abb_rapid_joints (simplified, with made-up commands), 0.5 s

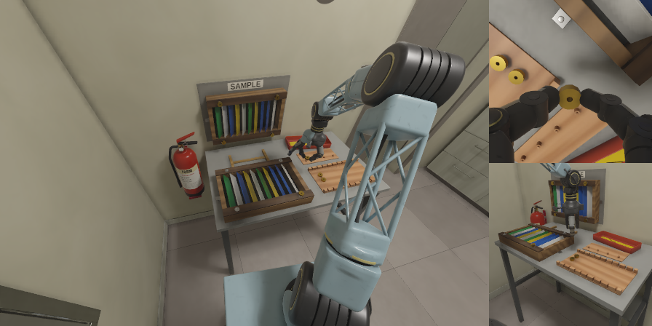R joints 35 36 17 97 -13 50 -58, 701 -267 120, 0 0 -100, 70 72 0, 19, tips 0 -23 175, 30 94 176, 0 19 178, -30 94 177. Torso joints 487. Base. Camera 21 191 796, 71 -10 -70, -15 -99 0
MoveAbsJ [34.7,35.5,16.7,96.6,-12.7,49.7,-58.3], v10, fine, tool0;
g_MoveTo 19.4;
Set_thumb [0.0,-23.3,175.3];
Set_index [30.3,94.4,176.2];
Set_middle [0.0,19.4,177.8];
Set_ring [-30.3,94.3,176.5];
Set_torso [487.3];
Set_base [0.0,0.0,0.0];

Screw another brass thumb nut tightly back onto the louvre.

MoveAbsJ [40.5,38.5,32.5,96.8,-24.3,51.9,-102.8], v150, fine, tool0;
g_MoveTo 4.8;
Set_thumb [0.0,-10.1,170.9];
Set_index [30.3,95.0,176.2];
Set_middle [0.0,-0.3,169.6];
Set_ring [-30.3,94.2,176.6];
